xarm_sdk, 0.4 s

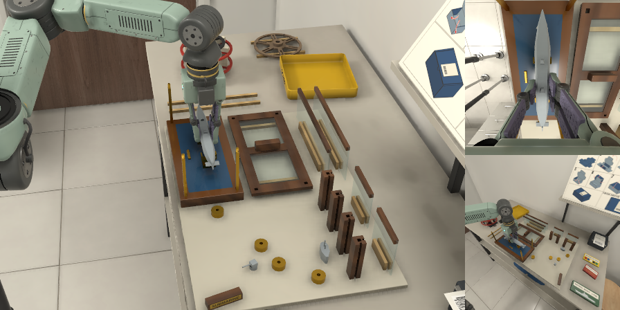R 620 156 90, 1 0 -100, 100 -3 1, 22. Base. Camera 458 -913 891, 16 76 -62, 98 -20 0
arm.set_servo_cartesian([620.3, 155.9, 89.6, 179.7, 0.0, 88.5])
arm.set_gripper_position(152)
base.move(0.0, 0.0, 0.0)

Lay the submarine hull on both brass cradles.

arm.set_servo_cartesian([620.4, 155.7, 75.3, 179.7, 0.0, 88.5])
arm.set_gripper_position(3)
